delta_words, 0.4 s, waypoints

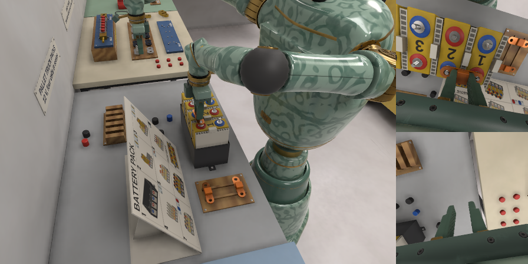R -244 557 1129, -1 100 -1, -23 1 97, 26. L 7 578 719, 0 100 -1, 25 -1 -97, 21. Base. Camera 772, 1 68 74, 100 -1 0

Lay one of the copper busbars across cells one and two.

R right 0 L down 9 tipaway 0 close 21 B500500500
